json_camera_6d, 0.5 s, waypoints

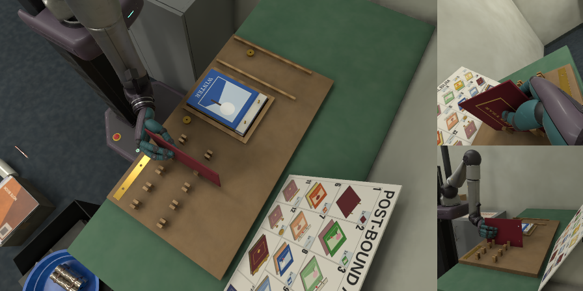R -122 14 633, 83 55 -5, -54 79 -27, 0, tips 15 38 124, 21 52 126, 4 53 125, -13 53 122, -28 51 110. Base. Camera 702, -4 -34 -94
{"arm": {"position": [-0.122, 0.014, 0.633], "rotation": [0.114, -0.250, -0.962, -0.545, 0.794, -0.271], "gripper": 0.000, "thumb": [0.015, 0.038, 0.124], "index": [0.021, 0.052, 0.126], "middle": [0.004, 0.053, 0.125], "ring": [-0.013, 0.053, 0.122], "little": [-0.028, 0.051, 0.110]}, "base": [0.000, 0.000, 0.000]}

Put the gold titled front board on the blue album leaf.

{"arm": {"position": [-0.123, 0.001, 0.599], "rotation": [0.112, -0.246, -0.963, -0.546, 0.794, -0.267], "gripper": 0.000, "thumb": [0.017, 0.052, 0.120], "index": [0.021, 0.045, 0.123], "middle": [0.004, 0.052, 0.124], "ring": [-0.012, 0.050, 0.121], "little": [-0.028, 0.049, 0.110]}, "base": [0.000, 0.000, 0.000]}
